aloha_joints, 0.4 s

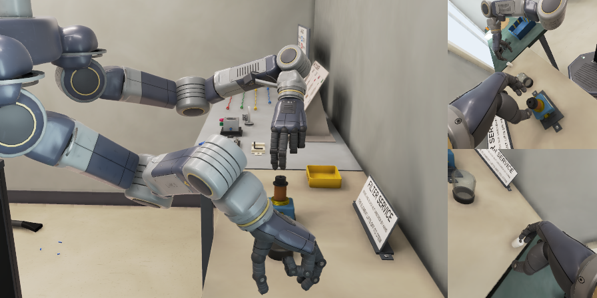R joints -35 58 75 105 -25 -98 -67, 504 -257 79, 0 0 -100, 97 26 0, 52, tips 15 13 124, 24 80 125, 6 80 125, -10 40 66, -21 39 60. L joints 27 78 -60 59 99 -98 -70, 545 116 160, 0 0 -100, 22 97 0, 39, tips 15 -20 125, 23 -74 126, 6 -73 125, -10 -40 66, -21 -39 59. Torso joints 576. Base. Camera 401 -905 491, 2 96 -28, 100 -2 -1
[0.463, 1.363, -1.040, 1.026, 1.734, -1.711, -1.217, 0.40, 0.015, -0.020, 0.125, 0.023, -0.074, 0.126, 0.006, -0.073, 0.125, -0.010, -0.040, 0.066, -0.021, -0.039, 0.059, -0.610, 1.013, 1.312, 1.841, -0.434, -1.713, -1.163, 0.54, 0.015, 0.013, 0.124, 0.024, 0.080, 0.125, 0.006, 0.080, 0.125, -0.010, 0.040, 0.066, -0.021, 0.039, 0.060, 0.576, 0.000, 0.000, 0.000]

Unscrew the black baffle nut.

[0.441, 1.341, -1.049, 1.010, 1.718, -1.699, -1.260, 0.41, 0.015, -0.020, 0.125, 0.023, -0.074, 0.126, 0.006, -0.074, 0.125, -0.010, -0.040, 0.067, -0.021, -0.039, 0.059, -0.609, 1.013, 1.312, 1.841, -0.434, -1.714, -1.163, 0.55, 0.015, 0.013, 0.124, 0.024, 0.081, 0.125, 0.006, 0.080, 0.125, -0.010, 0.040, 0.066, -0.021, 0.039, 0.060, 0.576, 0.000, 0.000, 0.000]
